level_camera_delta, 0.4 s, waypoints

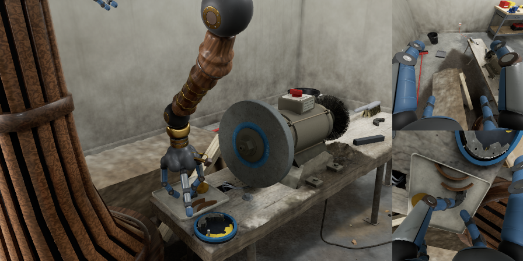R -78 608 973, 0 100 0, -99 0 -17, 25, tips 0 -23 178, 145 0 158, 0 22 178, -146 0 157. L -345 -71 1568, 80 50 34, 60 -66 -45, 195, tips 0 110 179, 110 0 179, 0 -110 179, -110 0 179. Base. Camera 655, -2 36 93, 100 6 0

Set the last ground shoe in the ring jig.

R502517499500494500490t500505497i492500506m500492496r506500505 L499500500 B500500500
